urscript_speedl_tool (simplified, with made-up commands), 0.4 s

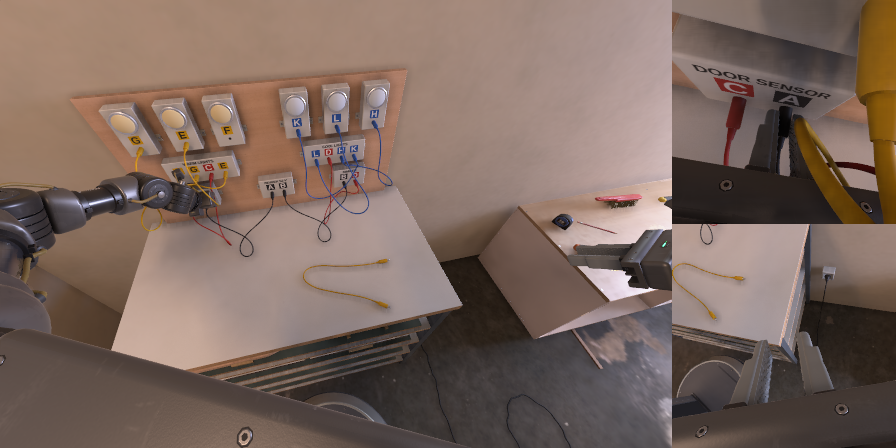R 473 413 268, -38 75 54, 81 -1 58, 25. L -451 626 618, -14 76 64, 98 1 21, 12. Base. Head 12 50. Camera 746, 0 76 64, 100 0 0

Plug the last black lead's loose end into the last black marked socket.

right: speedl(in_tool([0.000, 0.000, 0.000, 0.00, 0.00, 0.00]), a=5)
right: rq_move(196)
left: speedl(in_tool([0.002, 0.002, -0.001, 0.00, 0.01, 0.00]), a=5)
left: rq_move(254)
set_base([0.001, 0.000, -0.002])
set_head([0.00, 0.00])
